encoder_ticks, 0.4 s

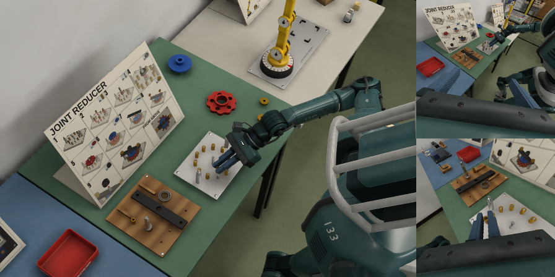R joints -16 64 -6 130 -121 36 -3, 406 -230 79, 62 51 -60, 64 -77 0, 10. L joints 23 61 12 113 -57 93 -42, 368 266 321, 13 -85 -51, -99 -13 -3, 110. Torso joints 380. Base. Camera 303 569 1363, 10 -57 -82, -97 -24 4
1865,2782,1977,3527,667,2455,2016,10,2310,2736,2187,3339,1402,3105,1571,110,380,0,0,2048

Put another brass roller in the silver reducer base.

1857,2768,1962,3510,657,2437,1997,0,2310,2737,2187,3340,1402,3105,1572,110,380,0,0,2048
